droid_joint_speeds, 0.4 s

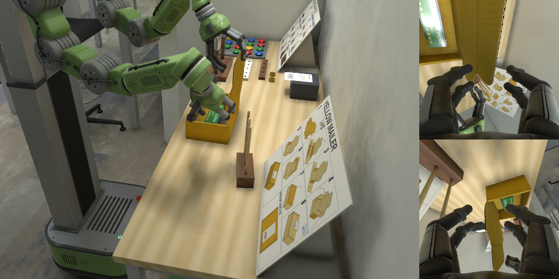R joints 19 10 57 47 98 -145 -105, 586 -211 1029, 15 59 -80, -94 33 7, 58, tips 19 -37 146, 18 37 146, -18 37 146, -18 -37 146. L joints -32 17 51 68 35 -128 -108, 611 -79 1137, 55 -13 -82, 83 4 55, 59, tips 19 38 147, 18 -37 147, -18 -37 147, -18 37 147. Torso joints 756. Base. Camera 738 -1127 1583, -15 80 -58, 98 19 2

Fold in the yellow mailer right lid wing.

[0.03, 0.28, -0.19, -0.20, 0.13, -0.08, -0.31, 0.54, 0.000, 0.000, 0.000, 0.000, 0.000, 0.000, 0.000, 0.000, 0.000, 0.000, 0.000, 0.000, 0.00, -0.01, 0.01, 0.01, 0.00, -0.01, 0.00, 0.53, 0.000, 0.000, 0.000, 0.000, 0.000, 0.000, 0.000, 0.000, 0.000, 0.000, 0.000, 0.000, 0.000, 0.000, 0.000, 0.000]
